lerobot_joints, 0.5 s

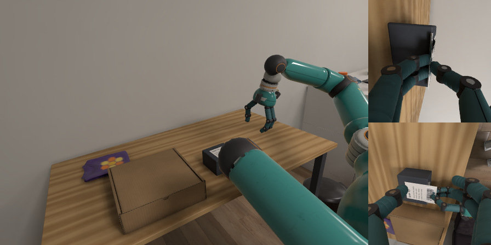R joints 123 107 -59 117 110 -99 -113, 441 -353 1004, 23 1 -97, -89 41 -21, 66, tips 0 -42 146, 12 41 147, -12 41 147. L joints 144 5 -113 101 -163 84 134, 501 -251 876, 87 -47 -12, 11 -5 99, 0, tips 0 7 145, 12 -5 146, -12 -6 145. Torso joints 323. Base. Camera 248 439 1362, 52 -76 -39, -84 -53 -9
{"right_j1.pos": 123.1, "right_j2.pos": 107.3, "right_j3.pos": -59.5, "right_j4.pos": 117.1, "right_j5.pos": 109.5, "right_j6.pos": -99.1, "right_j7.pos": -113.2, "right_grip.pos": 52, "right_thumb_x.pos": 0.0, "right_thumb_y.pos": -42.1, "right_thumb_z.pos": 145.9, "right_index_x.pos": 11.5, "right_index_y.pos": 41.0, "right_index_z.pos": 146.8, "right_middle_x.pos": -11.5, "right_middle_y.pos": 41.3, "right_middle_z.pos": 146.8, "left_j1.pos": 144.1, "left_j2.pos": 4.6, "left_j3.pos": -113.3, "left_j4.pos": 100.8, "left_j5.pos": -163.2, "left_j6.pos": 83.7, "left_j7.pos": 134.3, "left_grip.pos": 0, "left_thumb_x.pos": 0.0, "left_thumb_y.pos": 7.2, "left_thumb_z.pos": 144.7, "left_index_x.pos": 11.5, "left_index_y.pos": -4.9, "left_index_z.pos": 146.4, "left_middle_x.pos": -11.5, "left_middle_y.pos": -5.6, "left_middle_z.pos": 145.2, "t1.pos": 322.6, "forward.pos": 0.0, "left.pos": 0.0, "turn_left.pos": 0.0}

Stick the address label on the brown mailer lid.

{"right_j1.pos": 123.1, "right_j2.pos": 107.2, "right_j3.pos": -59.5, "right_j4.pos": 117.1, "right_j5.pos": 109.5, "right_j6.pos": -99.1, "right_j7.pos": -113.1, "right_grip.pos": 52, "right_thumb_x.pos": 0.0, "right_thumb_y.pos": -42.1, "right_thumb_z.pos": 145.9, "right_index_x.pos": 11.5, "right_index_y.pos": 41.5, "right_index_z.pos": 147.1, "right_middle_x.pos": -11.5, "right_middle_y.pos": 40.9, "right_middle_z.pos": 146.8, "left_j1.pos": 146.6, "left_j2.pos": 8.2, "left_j3.pos": -109.9, "left_j4.pos": 102.2, "left_j5.pos": -157.1, "left_j6.pos": 78.0, "left_j7.pos": 129.7, "left_grip.pos": 0, "left_thumb_x.pos": 0.0, "left_thumb_y.pos": -6.1, "left_thumb_z.pos": 137.8, "left_index_x.pos": 11.5, "left_index_y.pos": 7.0, "left_index_z.pos": 140.8, "left_middle_x.pos": -11.5, "left_middle_y.pos": 3.0, "left_middle_z.pos": 141.1, "t1.pos": 322.6, "forward.pos": 0.2, "left.pos": -0.1, "turn_left.pos": 0.0}
